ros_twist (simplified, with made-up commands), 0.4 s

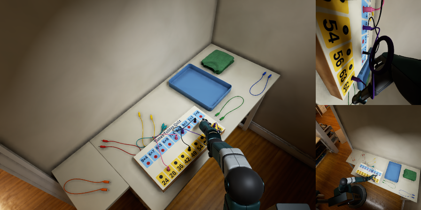R 42 -582 103, -53 -59 -61, 72 -69 4, 71, tips 16 -12 122, 16 104 124, 6 44 75. Base. Camera 248 27 1098, 8 -61 -79, -100 -2 -8

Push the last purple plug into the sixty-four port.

twist: {linear: {x: 0.037, y: 0.036, z: 0.040}, angular: {x: 0.00, y: 0.00, z: 0.07}}
gripper: {position: 0.067}
thumb: {thumb_x: 0.000, thumb_y: 0.013, thumb_z: 0.001}
index: {index_x: 0.000, index_y: 0.000, index_z: 0.000}
middle: {middle_x: 0.000, middle_y: 0.000, middle_z: 0.000}
cmd_vel: {linear: {x: 0.000, y: 0.000}, angular: {z: 0.000}}
